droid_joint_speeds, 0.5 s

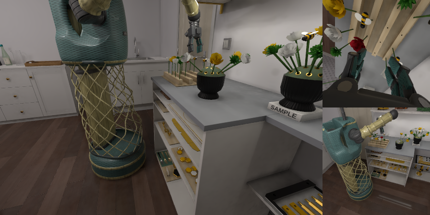R joints 111 15 65 101 97 80 -47, 709 49 1106, 12 -24 -96, 80 60 -5, 62. Torso joints 786. Base. Camera 734 -1091 1146, -22 89 -40, 97 23 -1

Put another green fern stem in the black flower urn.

[0.01, -0.44, 0.02, -0.08, 0.01, 0.14, 0.55, 0.45, 0.000, 0.000, 0.000, 0.000]
